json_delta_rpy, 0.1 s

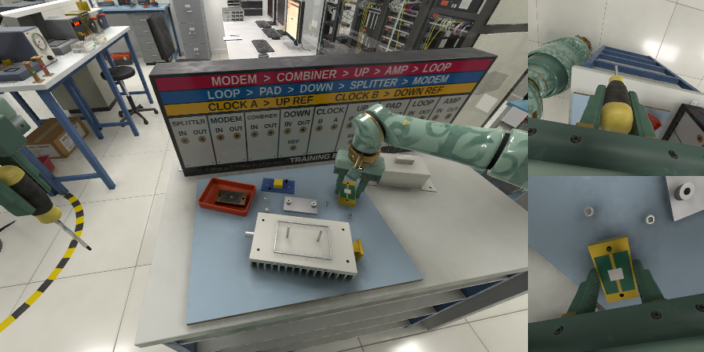R 537 -298 37, -1 1 -100, 42 91 0, 44. L 394 290 264, -1 0 -100, 100 4 -1, 29. Base. Head -7 44. Camera 162 -10 492, 71 -9 -70, -12 -99 0

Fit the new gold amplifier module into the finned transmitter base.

{"right": {"position": {"x": -0.4, "y": -0.1, "z": 6.3}, "grip": 0.31}, "left": {"grip": 0.00}}
